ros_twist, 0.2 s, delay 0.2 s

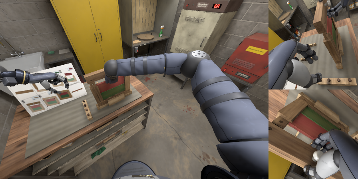R 638 105 324, 92 37 -15, -13 -9 -99, 44, tips 15 17 124, 21 76 125, 4 76 125, -13 77 121, -28 85 110. L 522 368 304, 2 -24 -97, -78 61 -17, 30, tips 15 -24 125, 24 -70 125, 6 -69 125, -10 -40 66, -21 -39 60. Base. Head -5 46. Camera 131 -6 671, 69 -6 -72, -9 -100 0

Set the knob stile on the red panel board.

right_twist: {linear: {x: 0.001, y: 0.001, z: -0.014}, angular: {x: 0.00, y: 0.00, z: 0.00}}
right_gripper: {position: 0.030}
right_thumb: {thumb_x: 0.000, thumb_y: 0.000, thumb_z: 0.000}
right_index: {index_x: 0.000, index_y: 0.000, index_z: 0.000}
right_middle: {middle_x: 0.000, middle_y: 0.000, middle_z: 0.000}
right_ring: {ring_x: 0.000, ring_y: 0.000, ring_z: 0.000}
right_little: {little_x: 0.000, little_y: 0.000, little_z: 0.000}
left_twist: {linear: {x: 0.000, y: 0.000, z: 0.000}, angular: {x: 0.00, y: 0.00, z: 0.00}}
left_gripper: {position: 0.030}
left_thumb: {thumb_x: 0.000, thumb_y: 0.000, thumb_z: 0.000}
left_index: {index_x: 0.000, index_y: 0.000, index_z: 0.000}
left_middle: {middle_x: 0.000, middle_y: 0.000, middle_z: 0.000}
left_ring: {ring_x: 0.000, ring_y: 0.000, ring_z: 0.000}
left_little: {little_x: 0.000, little_y: 0.000, little_z: 0.000}
cmd_vel: {linear: {x: 0.000, y: 0.000}, angular: {z: 0.00}}
head: {pan: 0.00, tilt: 0.00}
